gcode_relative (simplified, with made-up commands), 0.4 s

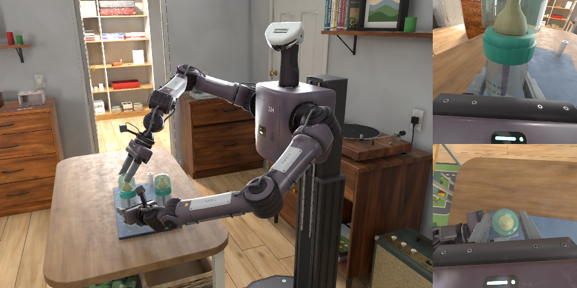R 635 -86 201, 57 9 -82, 16 -99 0, 51. L 637 -98 73, 32 -92 -20, -94 -33 0, 57. Base. Camera 739 1116 698, -33 -89 -32, -94 35 -3

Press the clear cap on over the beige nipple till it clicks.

T1 G91 G1 X-1.4 Y-0.1 Z-24.0 A0.2 B-0.2 C0.0 S44.8
T2 G91 G1 X-0.6 Y0.0 Z0.5 A0.0 B0.0 C0.0 S47.1
